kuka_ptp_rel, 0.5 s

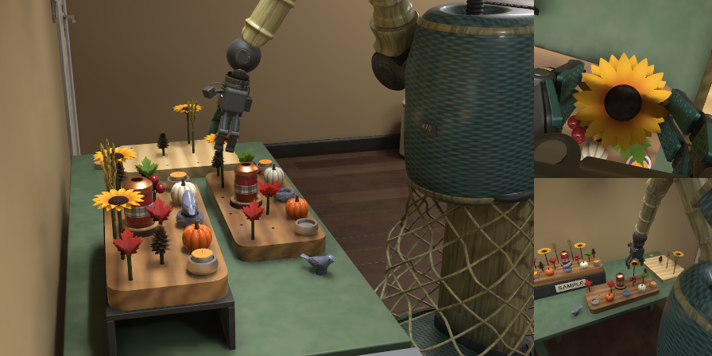R joints 156 -9 -16 128 34 -17 -15, 618 -331 169, 24 -12 -96, -43 -91 1, 89. Torso joints 555. Camera 1636 1154 746, -58 -73 -35, -79 62 0

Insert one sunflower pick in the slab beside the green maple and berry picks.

PTP_REL {A1 -1.53, A2 1.29, A3 0.87, A4 0.38, A5 0.25, A6 2.59, A7 -0.25}
GRIP(79.1)
